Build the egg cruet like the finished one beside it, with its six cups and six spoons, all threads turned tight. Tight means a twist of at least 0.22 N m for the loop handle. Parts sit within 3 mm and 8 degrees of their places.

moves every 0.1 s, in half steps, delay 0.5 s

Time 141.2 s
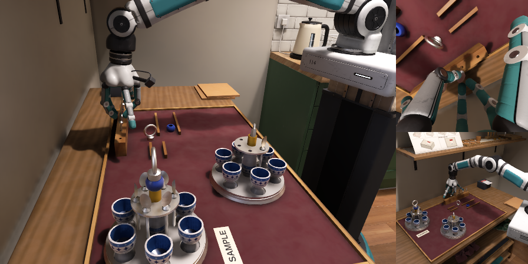C527 R444585436490599498403490479015t500485646i612463629m509513646r491512647l387464629e545491462

Rt500505500m495495501r504495502
Rt500502499m497497499r502498499
Rt500504496i499500501m496496495r504496495l503501503
Ri497501503l505502505
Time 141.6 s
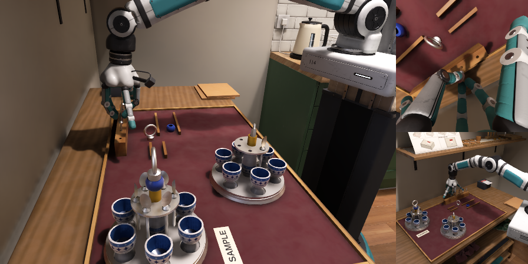C527 R444585436490599498403490479008t500489647i612464630m508510647r493509647l388464629e545491461

Rt500504497i496501503m497497496l506502505
Ri496501503r503497497l506502505
Ri497501502m497497498
Ri495502504l505501503
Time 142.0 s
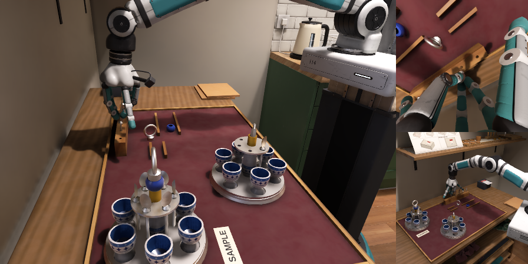C527 R444585436490599498403490479004t500490648i611464631m507508649r493507649l388464629e545491461

Ri494502504
R502494502l504501502
R502474502
R502452502
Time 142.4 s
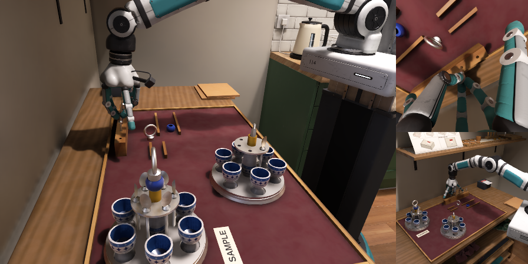C527 R444585436490599498403490479004t500491646i607465634m507508647r494508647l394466635e545491462

R506432500
R512426496
R538448483
R569480472
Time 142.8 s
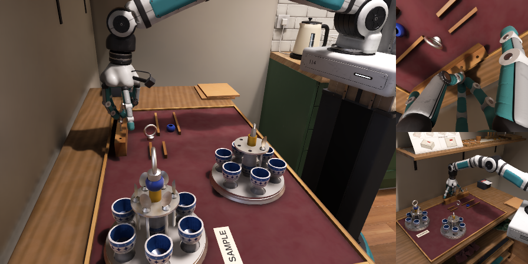C527 R444584436490599498403490479004t500491646i600467639m507509647r494508647l400467638e545490462

R593494466
R605494466
R613482473
R617466477
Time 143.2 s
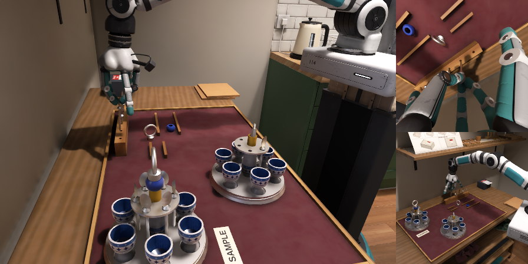C527 R446571435489599498403489479004t500491646i600467639m507509647r494508647l400467639e549479461

R617450479500498496500
R614440481
R611434479502498494500
R609430475502496494500
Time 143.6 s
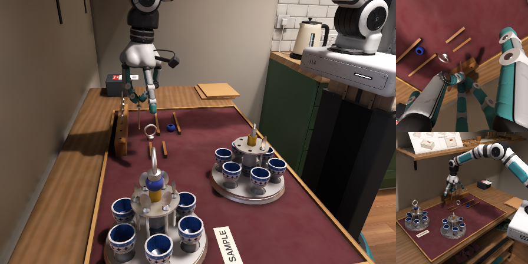C527 R467569428489599498403489479004t500491646i600467639m507509647r494508647l400467639e563460459

R603428468
R601426462
R599428454500500496500
R597432448
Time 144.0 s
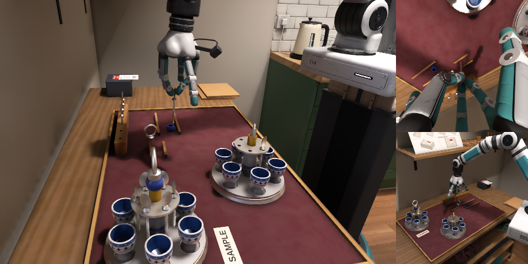C527 R492558423490599498403490478004t500491646i600467639m507509647r494508647l400467639e581443461

R595442440
R594456432
R579488438
R561526449
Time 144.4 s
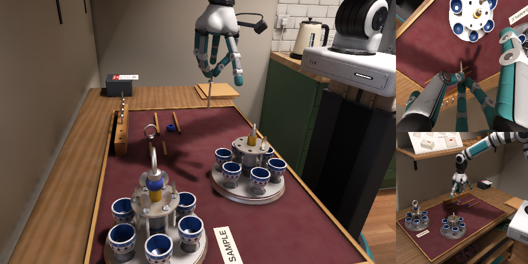C527 R515543415491600498403491477004t500491646i600467639m507509647r494508647l400467639e599433465

R537550469
R516556486
R506548498
R502534502
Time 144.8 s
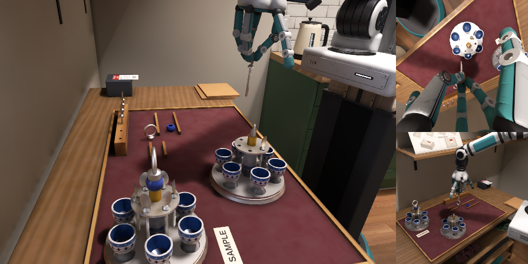C527 R535532402492600499403492477004t500491646i600467639m507509647r494508647l400467639e610430466

R500526504
R500526504
R500524502
R500518502
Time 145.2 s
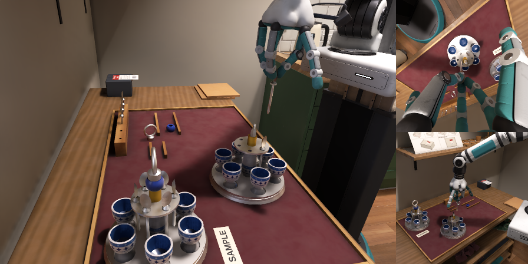C527 R542543396493600499403493477004t500491646i600467639m507509647r494508647l400467639e608432461

R502514502
R502512504
R502508504
hold
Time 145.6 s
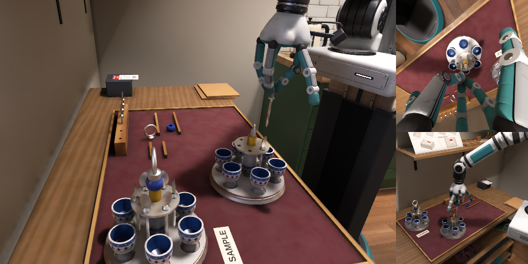C527 R542550396493600499403493477004t500491646i600467639m507509647r494508647l400467639e605433459

hold
hold
hold
R500498502
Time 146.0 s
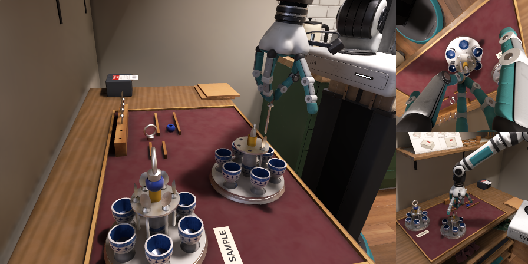C527 R542553396493600499403493477004t500491646i600467639m507509647r494508647l400467639e604433458

R500498504
R500498504
Rt500504498i499500501m497498498r504497497l500500501
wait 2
R504510504m496496497r503497498
R506522504
R504524502
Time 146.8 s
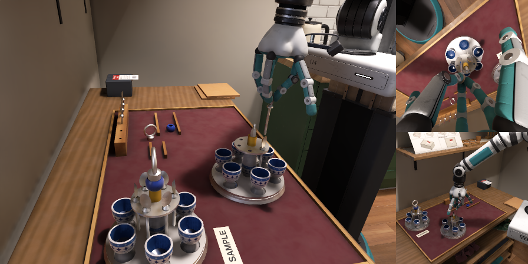C527 R542553396493600499403493477004t500491646i600467639m507509647r494508647l400467639e604433458

R500518502
R500516502l499500499
R502512502
R502506502
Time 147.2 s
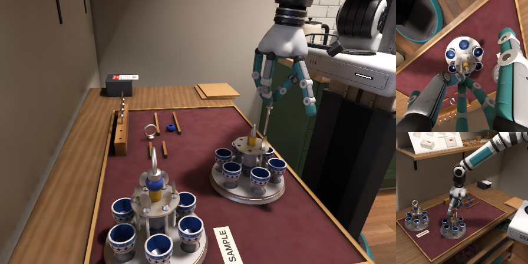C527 R543555396493600499403493477004t500491646i599467640m507509647r494508647l400467640e604434457

Rl501500500
hold
R500498504
R500500504
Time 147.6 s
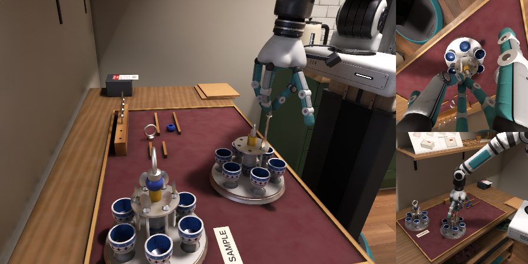C527 R543560396493600499403493477004t500491646i599467640m507509647r494508647l400467639e602435456

R500514502500496500500
R500532502500490500500
R500544502500486500500
R500546502502484500500
R500544502
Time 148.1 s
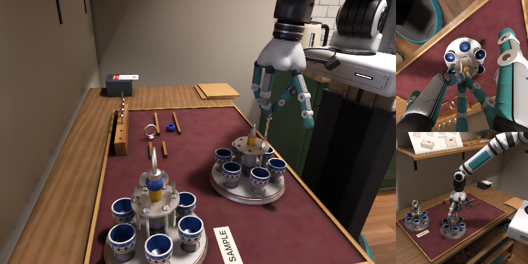C527 R543561396493600499403493477004t500491646i599467640m507509647r494508647l401468639e602435455

R500540502
R500528502
R500518504
hold
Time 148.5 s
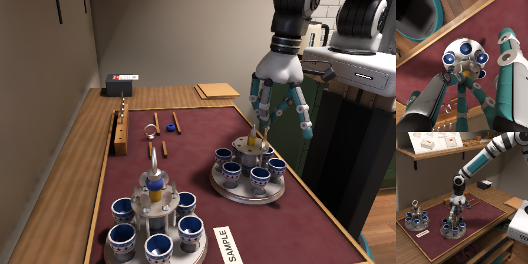C527 R542570396493600499406493468004t500491646i599467640m507509647r494508647l401468639e598438451

hold
hold
R502500502t500501499m498497498r502498499
Rt500499500m500499500r500499500
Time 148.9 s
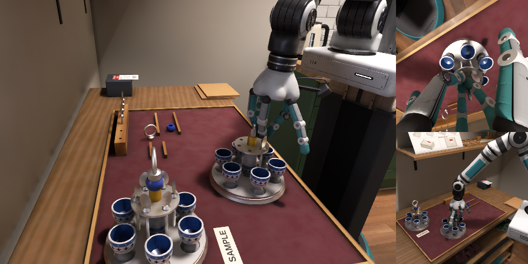C527 R542577395493600499406493467004t500491646i599467640m507509647r494508647l401468639e595441448

Rm500501500r500501500
Rm500501500r499501500
Rt500499500m501501500r499502500
R500494502m501501500
R500476502t500495500i501500499m503504500r498504500l499500499
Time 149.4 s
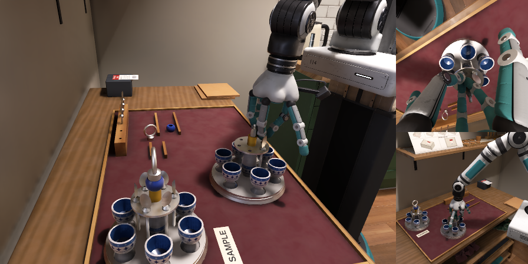C527 R542577395493600499406493467005t500491646i599467640m507509647r493508647l401468639e595441448

R498454504i507498495m502503499l493498495
R486436508i510497493r499502499l490497493
R466432511t500498501i510497493l490497493
R432456518i506498494
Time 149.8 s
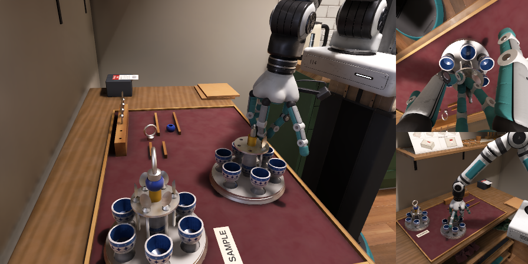C527 R542577395493600499406493467008t500490646i599467640m508510648r492510647l401468639e595441448

R403490530i503499497m499500500l496499497
R389518537i504499496l498499498
R385528543i504499496
R389532551
